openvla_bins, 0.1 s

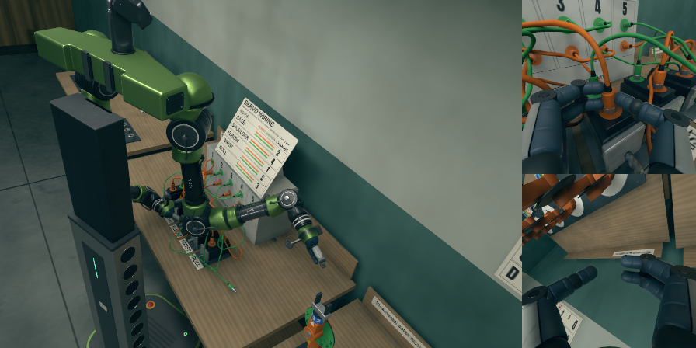R 204 303 1314, 42 88 21, -12 -17 98, 29, tips 0 -24 129, 12 23 131, -12 23 130. L -320 172 1838, 99 8 12, 3 71 -70, 10, tips 0 14 127, 12 -14 130, -12 -12 130. Base. Camera 1359, 11 -80 -59

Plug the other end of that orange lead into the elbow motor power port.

128 128 128 128 128 128 59 128 128 128 128 128 128 128 128 128 128 128 129 128 128 128 0 128 128 128 128 128 128 128 128 128 128 128 128
